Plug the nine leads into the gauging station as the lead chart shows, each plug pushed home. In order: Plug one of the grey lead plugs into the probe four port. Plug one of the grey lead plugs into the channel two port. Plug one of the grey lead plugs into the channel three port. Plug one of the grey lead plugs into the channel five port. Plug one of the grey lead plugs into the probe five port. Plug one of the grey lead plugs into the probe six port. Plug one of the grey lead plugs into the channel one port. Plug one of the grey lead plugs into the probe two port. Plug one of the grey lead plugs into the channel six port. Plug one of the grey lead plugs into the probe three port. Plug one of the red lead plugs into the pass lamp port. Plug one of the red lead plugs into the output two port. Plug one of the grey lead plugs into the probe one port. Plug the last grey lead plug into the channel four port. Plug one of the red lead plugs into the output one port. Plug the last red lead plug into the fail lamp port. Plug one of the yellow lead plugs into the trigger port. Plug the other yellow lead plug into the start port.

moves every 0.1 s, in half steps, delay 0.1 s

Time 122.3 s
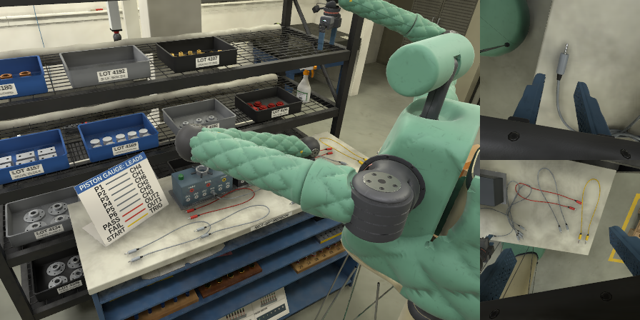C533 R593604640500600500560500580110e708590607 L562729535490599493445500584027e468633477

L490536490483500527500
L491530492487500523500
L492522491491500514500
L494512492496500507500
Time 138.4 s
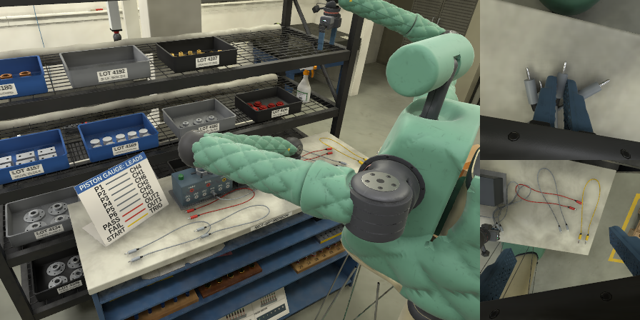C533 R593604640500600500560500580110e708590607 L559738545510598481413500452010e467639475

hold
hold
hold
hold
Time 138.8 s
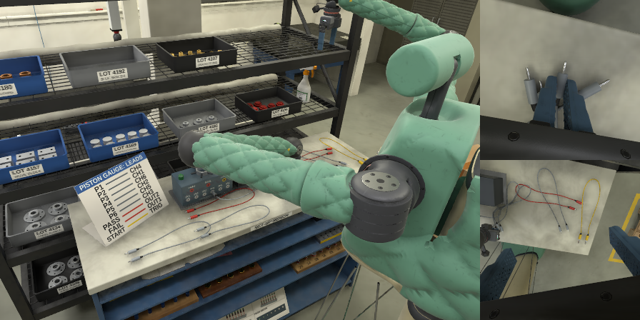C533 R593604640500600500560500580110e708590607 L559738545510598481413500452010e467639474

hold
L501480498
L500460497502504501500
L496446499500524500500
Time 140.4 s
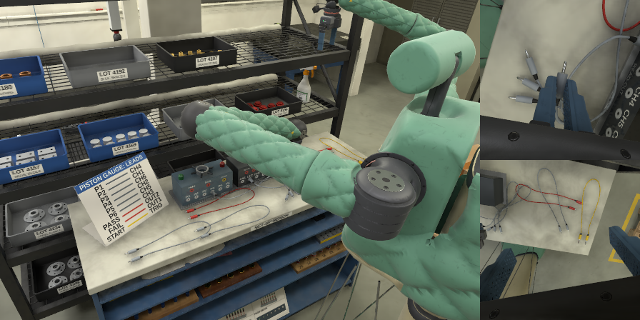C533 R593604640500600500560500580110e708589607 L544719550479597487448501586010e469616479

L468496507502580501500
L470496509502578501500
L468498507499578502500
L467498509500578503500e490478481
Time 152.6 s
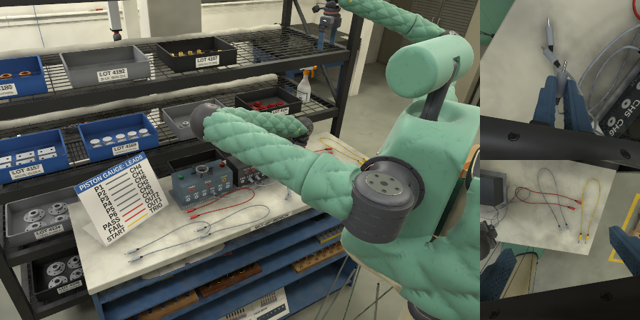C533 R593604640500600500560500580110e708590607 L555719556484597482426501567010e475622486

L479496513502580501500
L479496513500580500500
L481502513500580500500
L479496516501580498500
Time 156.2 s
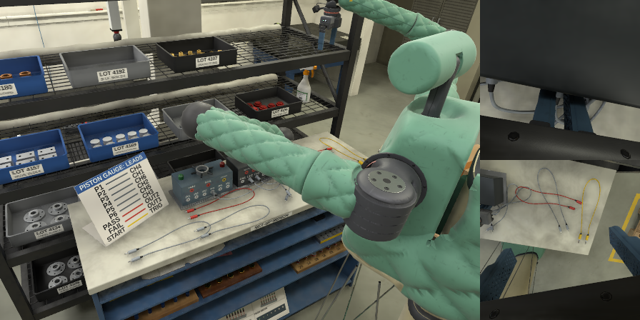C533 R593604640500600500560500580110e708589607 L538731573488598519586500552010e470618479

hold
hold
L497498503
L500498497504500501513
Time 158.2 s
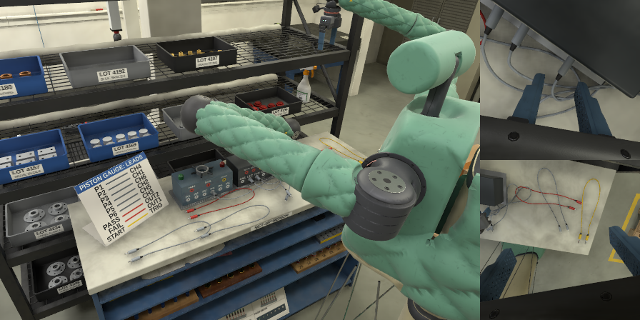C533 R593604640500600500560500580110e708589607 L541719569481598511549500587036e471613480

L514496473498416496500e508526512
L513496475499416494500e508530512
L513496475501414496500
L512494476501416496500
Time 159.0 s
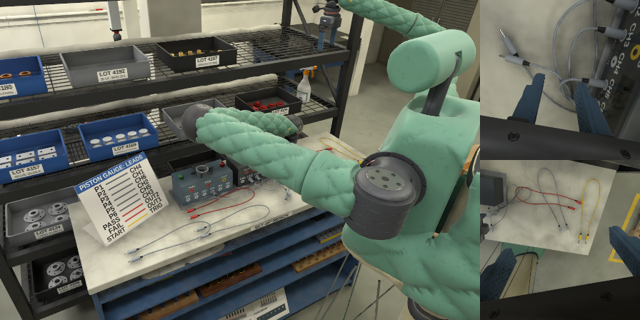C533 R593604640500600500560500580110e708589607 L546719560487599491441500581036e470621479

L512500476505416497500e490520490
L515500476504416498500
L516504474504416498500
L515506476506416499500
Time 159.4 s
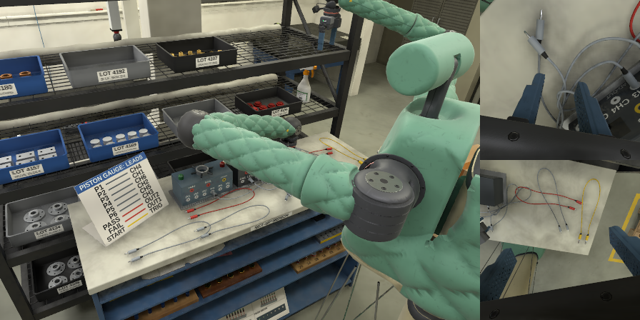C533 R593604640500600500560500580110e708590607 L548719556496599489406500534036e467624476

L513514475504416501500
L511518478504422501500
L508522484503432500500
L506522489503446500500
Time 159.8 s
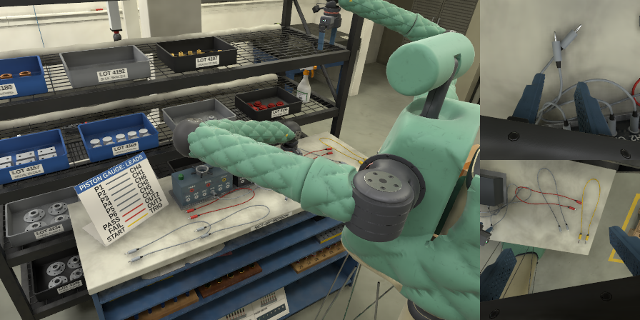C533 R593604640500600500560500580110e708589607 L551722551502600491403500476036e464629471

L504526493503466500500
L502524494502484501500
L500514497
hold
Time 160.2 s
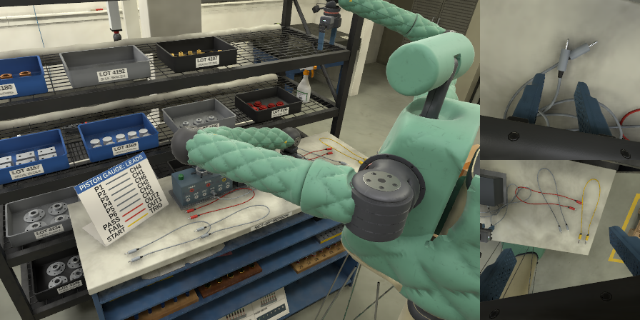C533 R593604640500600500560500580110e708590607 L551728550504600494413500451036e463634470

hold
hold
L505492488504500501481
L510488482509500505500
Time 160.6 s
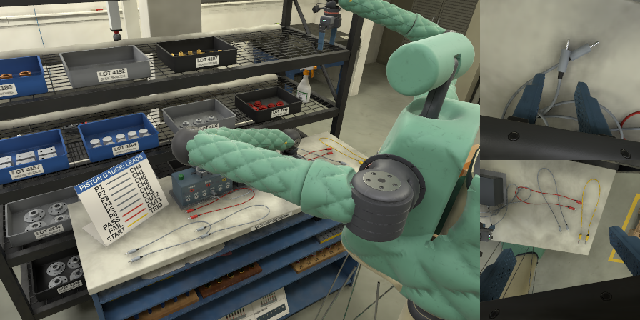C533 R593604640500600500560500580110e708590607 L551728550503600494413500451036e463634470

L511492478512500507500
L511502480512500507500
L507520485511500506500
L504536493507500504500
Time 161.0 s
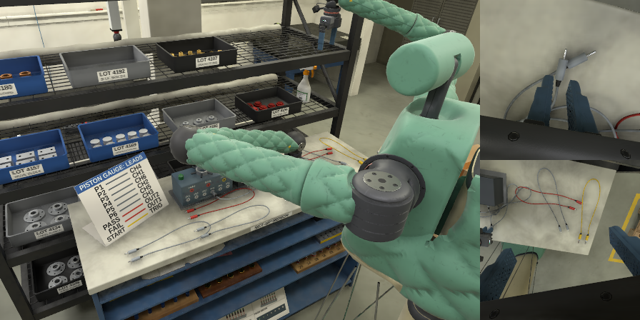C533 R593604640500600500560500580110e708590607 L553728547499600502413500451017e462633469

L501538496
L500526497
L500514497
L500506497
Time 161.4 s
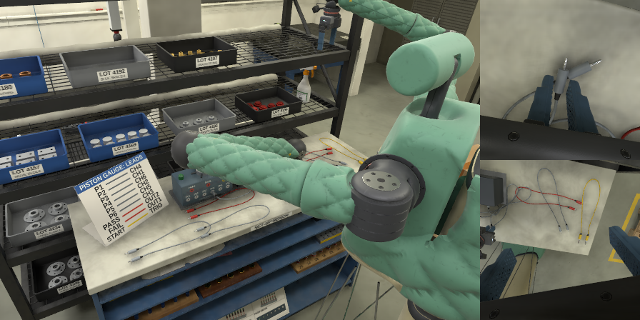C533 R593604640500600500560500580110e708589607 L554735546498600504413500451017e463637469

L501500498
L501498498502500501483
L500498497
hold
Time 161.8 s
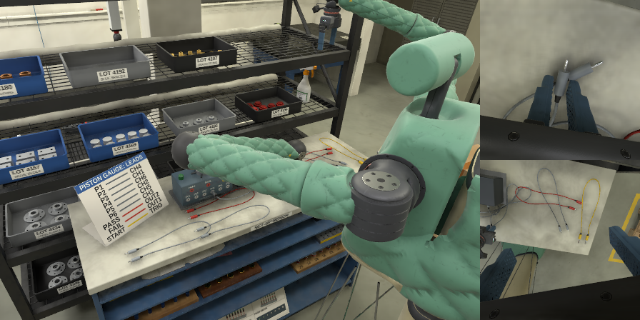C533 R593604640500600500560500580110e708590607 L554736546498600504413500451017e463638469

hold
hold
hold
hold
L500478497
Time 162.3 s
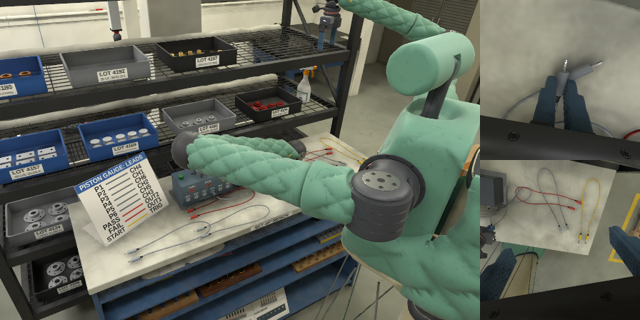C533 R593604640500600500560500580110e708589607 L553736546498600504413500451010e463638469

L498458496500504500500e496474499
L484442494500524497500e489458488
L469440490498544496500
L451446488498562496500
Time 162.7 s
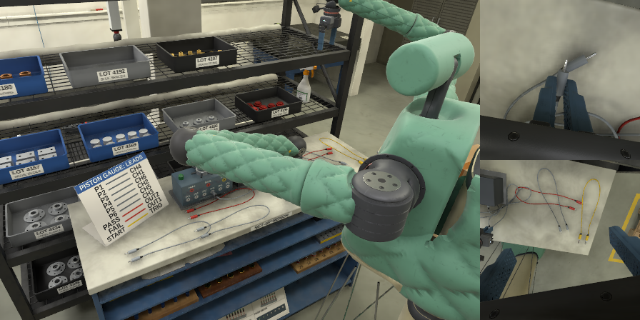C533 R593604640500600500560500580110e708590607 L552730546498600504410500456010e461632468

L437458485495572496500
L435470485495578496500
L440480484495578496500
L442486486494580498500e486482473
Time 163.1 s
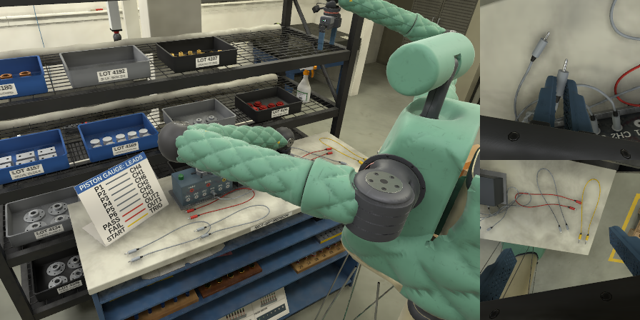C533 R592604640500600500560500580110e708590607 L539721544503600501401503510010e454623456

L443488487493580499500e491480482
L448490488494580501500
L448490488494582501500
L447496485494580501500
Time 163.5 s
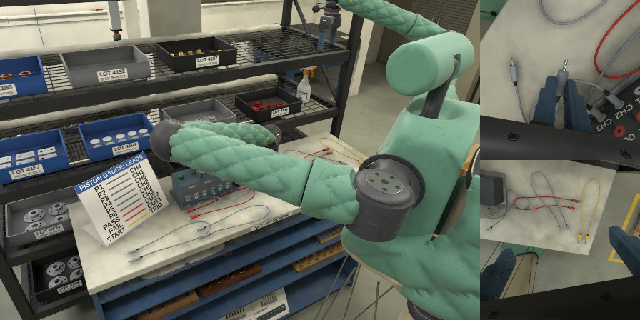C533 R593604640500600500560500580110e708590607 L528719542503600495421505561010e452619451

L445494485494580501500
L447496485495580503500
L448496488495582503500e500486497
L448496488495582503500e501480498
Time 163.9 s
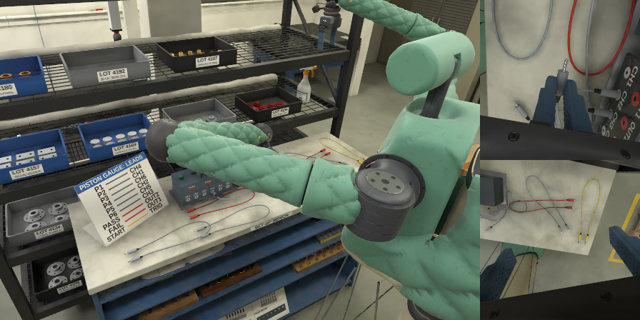C533 R593604640500600500560500580110e708589607 L518718539498600491460508591010e451617448

L443496487496582505500
L445498485498580506500
L442500486498580506500
L440500484498580506500
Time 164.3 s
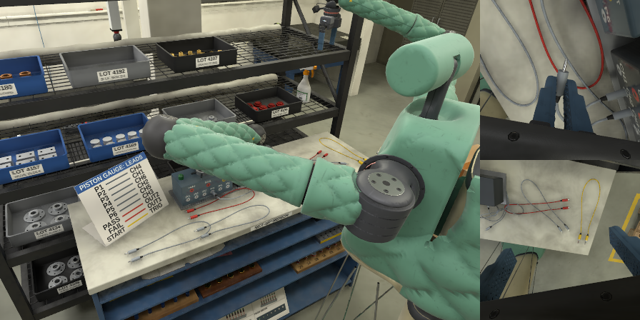C533 R593604640500600500560500580110e708590607 L507718538490599491516510598010e450613444

L437504485499578507500e492488475
L435510485499576507500e490492471
L436520486501572506500e490500471
L448534491502556504500
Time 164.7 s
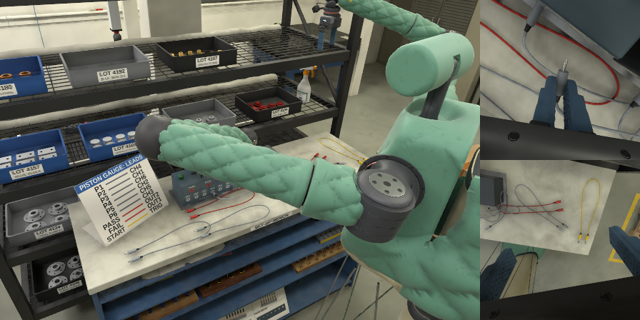C533 R593604640500600500560500580110e708590607 L494720535483598498565513575010e447609437

L465544495502540504500
L481542498500522503500
L488534498
L497516497
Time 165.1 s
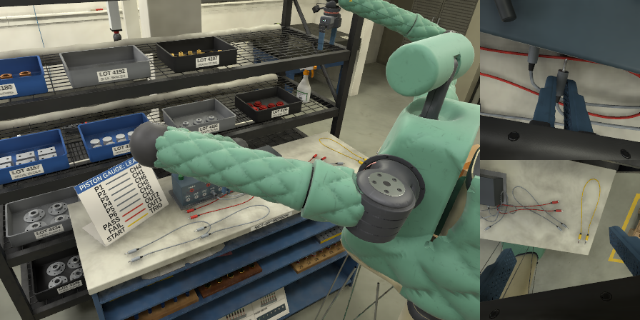C533 R593604640500600500560500580110e708590607 L485729534481598504585515551010e446613434

L501504496
hold
hold
hold
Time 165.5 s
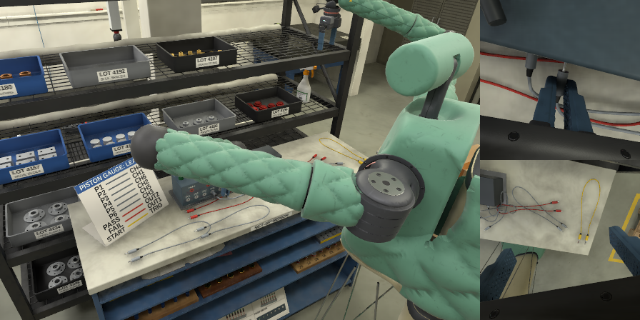C533 R593604640500600500560500580110e708590607 L485731534481598504585515551010e446614434

L497498503
L496498507
L495498509500502500500
L495496506
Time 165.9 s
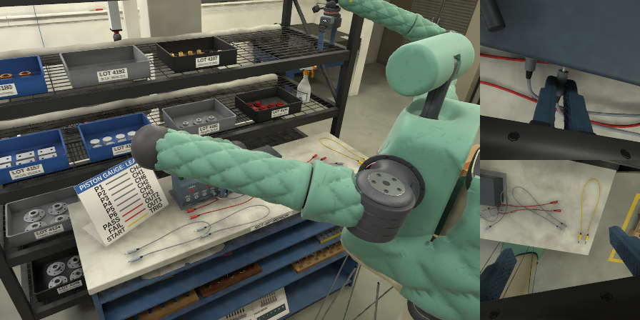C533 R593604640500600500560500580110e708590607 L485731535481598504585514551010e446614434

L495496506
L495496506
hold
hold
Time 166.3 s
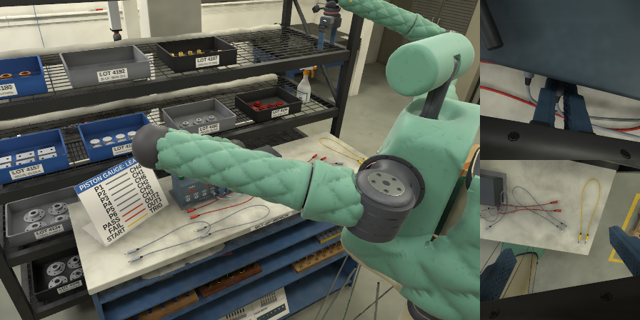C533 R593604640500600500560500580110e708590607 L484731537481598504585515551010e446614435

hold
hold
L495498506
L493498512
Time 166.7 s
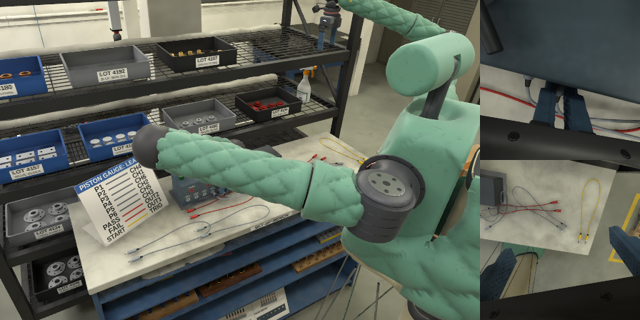C533 R593604640500600500560500580110e708590607 L484731537481598504585515551010e446614435

L489498517
L489498517
L490498515
L494498511
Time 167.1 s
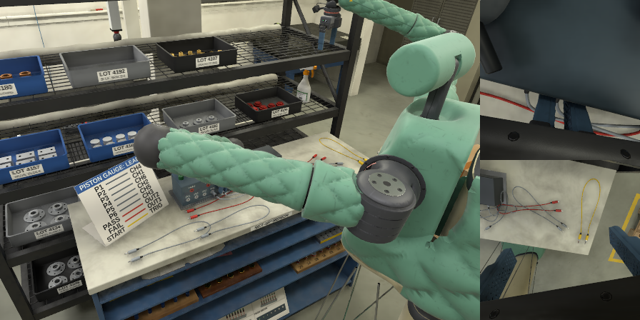C533 R593604639500600500560500580110e708590607 L482731539481598503585515551010e447615437

hold
hold
hold
L497498503
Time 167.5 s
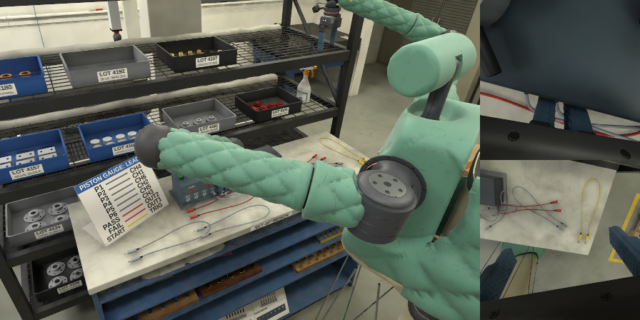C533 R593604639500600500560500580110e708590607 L482731539481598503585515551010e447615437

L501498498504500501513
hold
L501498498
hold
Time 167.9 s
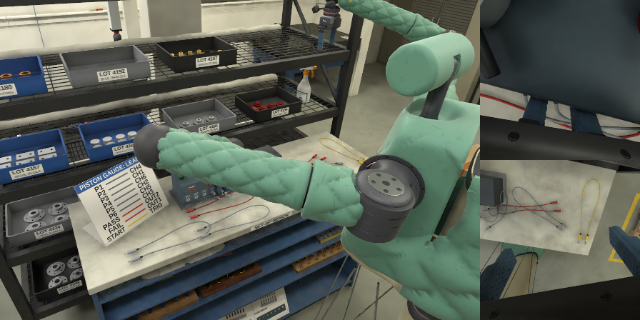C533 R593604640500600500560500580110e708590607 L482731540481598504585514551023e446615437

hold
hold
hold
hold
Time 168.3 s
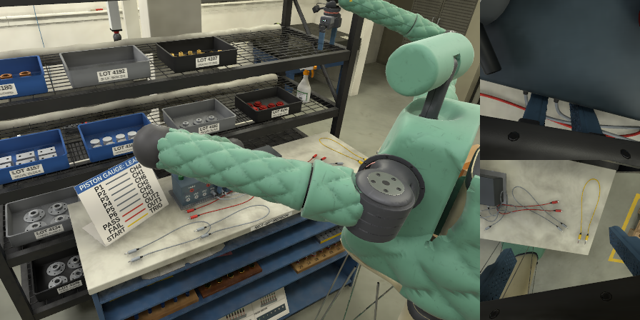C533 R593604640500600500560500580110e708590607 L483731539481598504585514551023e446615436

hold
L505478497
L512458495500498500500
L529440496501484498500e507474514
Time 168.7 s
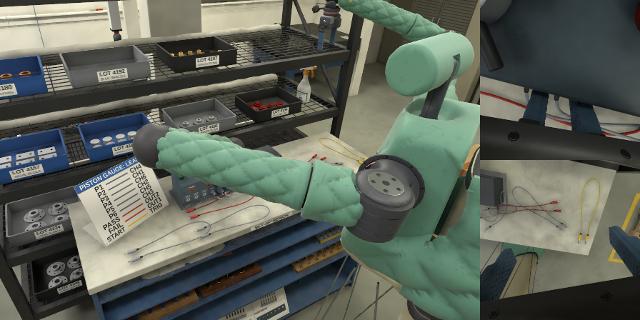C533 R592604640500600500560500580110e708590607 L483728539481598504585514551023e446614436

L548440498501466498513e513474529
L568456502501446496500
L583478503501430496500
L586492503502422494500
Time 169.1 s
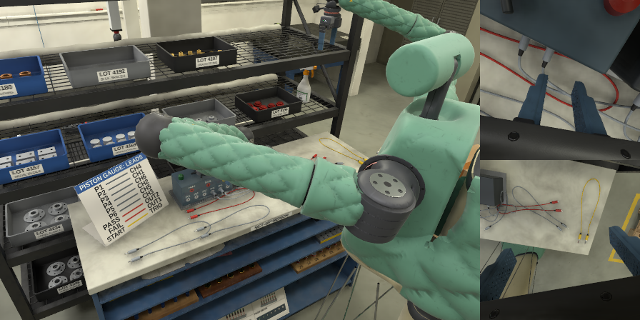C533 R593604640500600500560500580110e708590607 L496719540483598499562512577036e449609441

L580496504504422495500
L574498501504420495500e517528548
L574498501504418495500e517524545
L573496503505420497500
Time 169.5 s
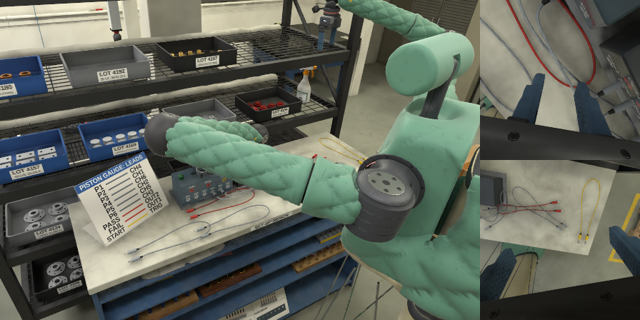C533 R592604640500600500560500580110e708590607 L510719541487599493518509598036e451613447

L573498503507420498500
L573500503506418499500
L573502503506418499500
L574502504506420499500e521522543
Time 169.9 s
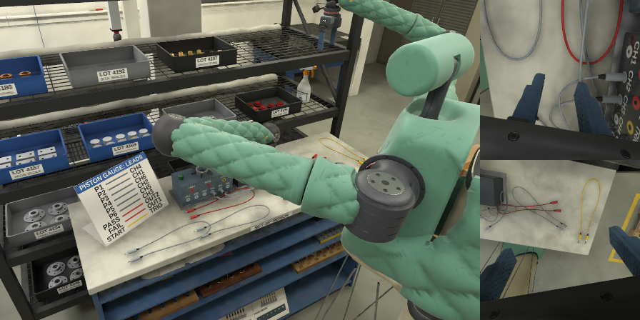C533 R593604640500600500560500580110e708590607 L527719542494599491455505589036e455618456

L577504504506422499500e524524546
L583506503506424502500
L584514502506428502500
L574520504503440503500
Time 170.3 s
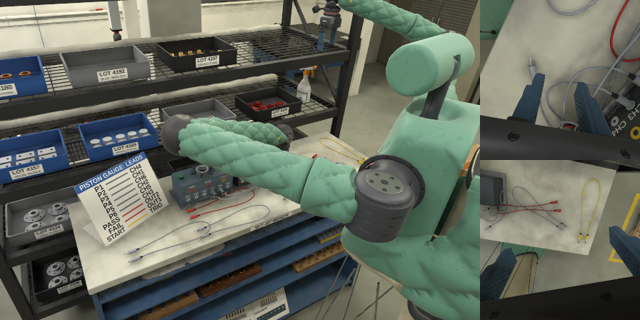C533 R593604640500600500560500580110e708590607 L541720543496600492420502559036e458621462

L560530503502454501500
L534534500502472501500
L513528497
L501518496
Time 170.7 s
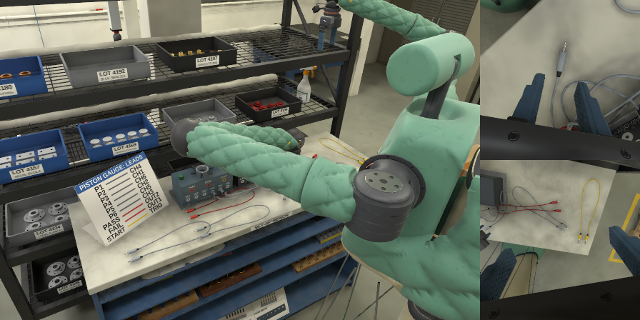C533 R593604640500600500560500580110e708590607 L551727544497600493406500534036e463627470

hold
hold
hold
L501508496489498504488
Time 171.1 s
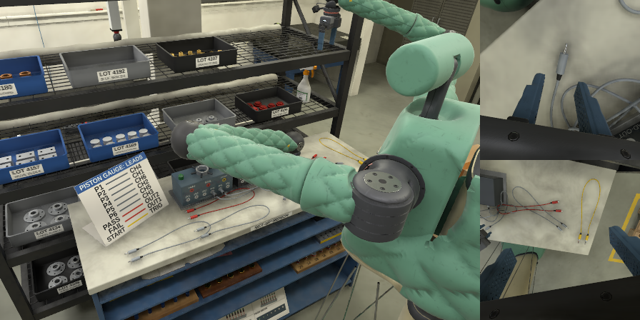C533 R593604640500600500560500580110e708590607 L551728544498600493406500534036e463629470

L499518492478498508500
L499530486470498511500
L496532483470498511500
L496530486477500509500
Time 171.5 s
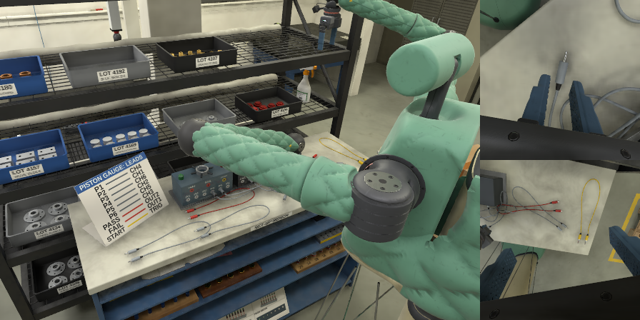C533 R593604640500600500560500580110e708590607 L551733542492597478405500533024e467630476

L496522489485500506500
L498514490
L501506493497500500500
hold
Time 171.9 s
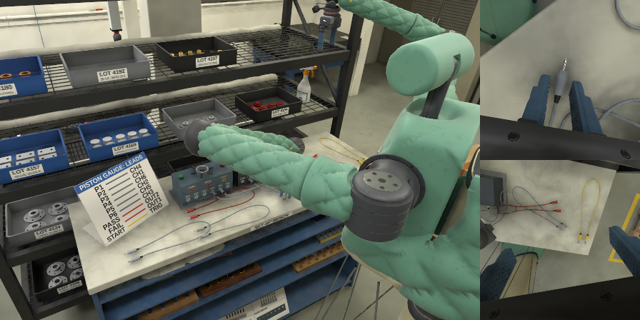C533 R593604640500600500560500580110e708589607 L550738541489594468405500532024e471633480

hold
hold
L500496497502500501476
hold
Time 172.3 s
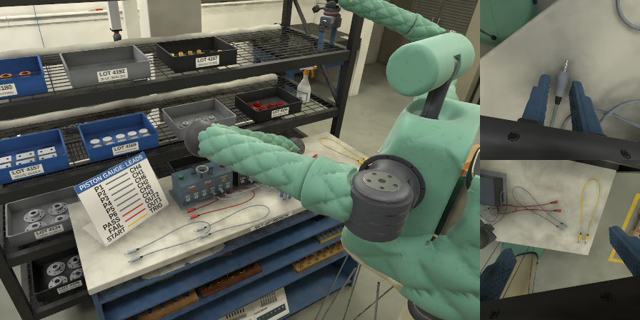C533 R593604640500600500560500580110e708590607 L550738541489594468405500533024e471634481

hold
L500498497
hold
hold
hold
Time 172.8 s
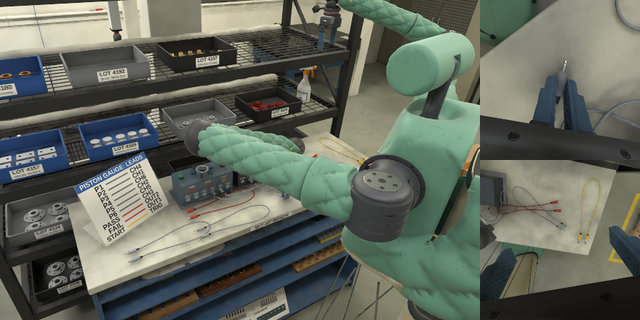C533 R593604640500600500560500580110e708589607 L550738541489594468405500533011e471633481

hold
L500478497
L497458497500504500500
L483438496500522500500e499452502
L467432493500544500500e494444495
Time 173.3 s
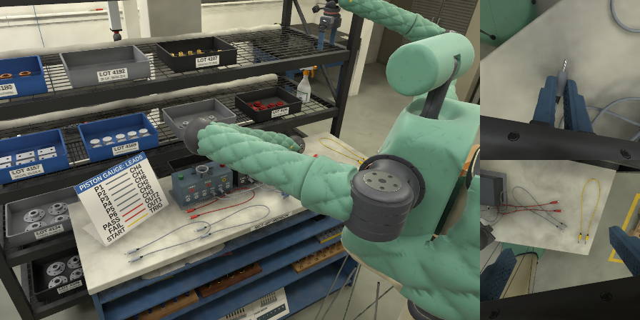C533 R593604640500600500560500580110e708589607 L550734541488594468406500534011e470631480

L448436494500562500500e490440487
L437450492500572500500
L434470489500578500500
L434474492500578500500
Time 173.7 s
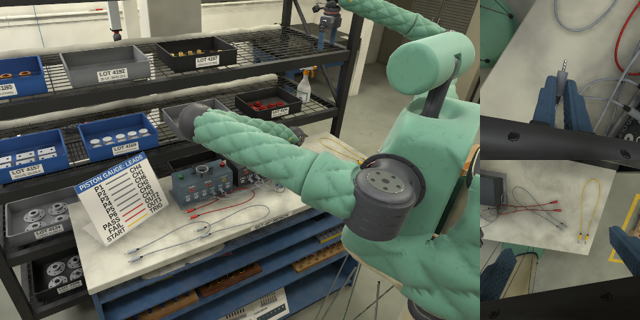C533 R593604640500600500560500580110e708589607 L539722540476594477431500573011e466615474

L433482494499578502500
L434488492499580502500
L438492493500580500500e476462454
L438494493500580500500
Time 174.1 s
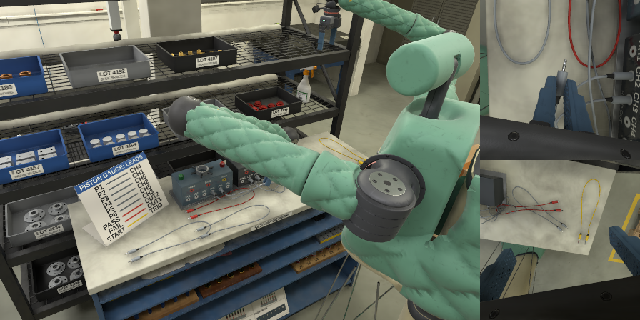C533 R593604640500600500560500580110e708589607 L526719539467594491474500597011e462609467

L437494492500582500500
L434496492500580500500
L434500492501578498500e468480429
L430502491500578500500e470480429
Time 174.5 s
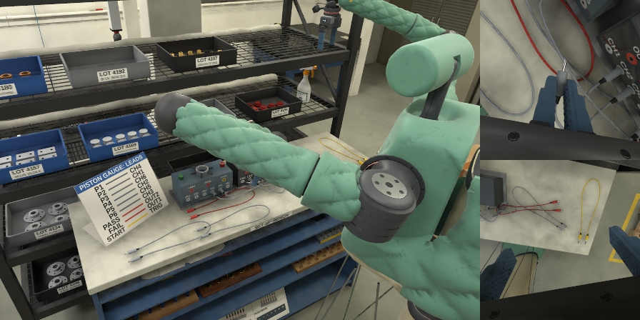C533 R593604640500600500560500580110e708590607 L514719538468594510530500595011e456602454

L425508493500576500500e473484432
L429520496500570500500e477496440
L445534504500556500500
L461546507500542500500e484548479
